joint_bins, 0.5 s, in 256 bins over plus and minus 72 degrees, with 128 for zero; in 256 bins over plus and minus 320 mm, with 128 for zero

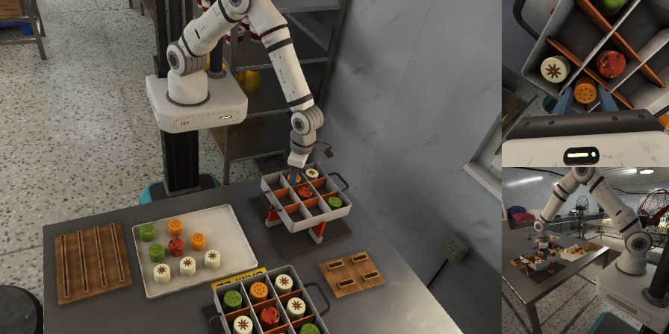R joints -23 38 102 1 40 -26, 558 214 117, 0 1 -100, 75 -66 -1, 46. Torso joints 539. Base. Camera 1299 -291 933, -67 32 -67, 36 93 8

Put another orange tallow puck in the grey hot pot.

130 123 128 128 134 126 108 128 128 128 128
